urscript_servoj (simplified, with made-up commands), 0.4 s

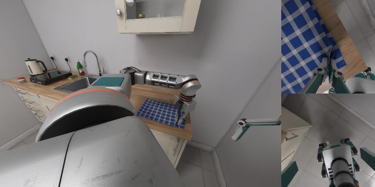R joints 118 5 -87 93 -102 115 -129, 416 44 1132, 0 0 -100, 0 -100 0, 144. L joints 88 64 -87 114 -127 110 14, 484 366 930, 0 0 -100, 1 -100 0, 4. Torso joints 283. Camera 87 82 1393, 35 78 -51, 91 -41 0
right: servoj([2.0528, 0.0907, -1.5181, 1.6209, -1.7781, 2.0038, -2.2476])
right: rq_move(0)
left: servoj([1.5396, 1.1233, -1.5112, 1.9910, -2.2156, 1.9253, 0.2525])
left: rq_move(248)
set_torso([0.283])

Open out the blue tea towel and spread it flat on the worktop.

left: servoj([1.5670, 1.1405, -1.5090, 1.9856, -2.2080, 1.9529, 0.2168])
left: rq_move(244)
